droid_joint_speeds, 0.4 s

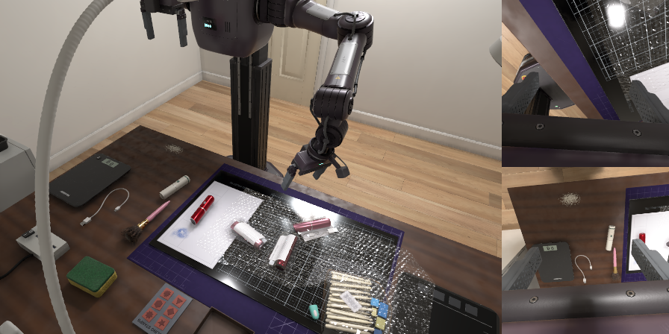R joints 161 -5 -136 92 -26 69 -161, 443 39 417, 0 0 -100, 0 100 0, 110. L joints 91 70 -110 67 -76 25 -33, 448 493 87, -5 -30 -95, 87 -48 10, 110. Torso joints 700. Camera 1142 709 716, -68 -38 -63, -50 87 1

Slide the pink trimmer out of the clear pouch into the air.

[0.00, 0.00, 0.00, -0.01, -0.01, 0.01, -0.01, 0.00, 0.34, -0.41, -0.53, -0.37, 0.00, -0.17, -0.86, 0.00, -0.004]
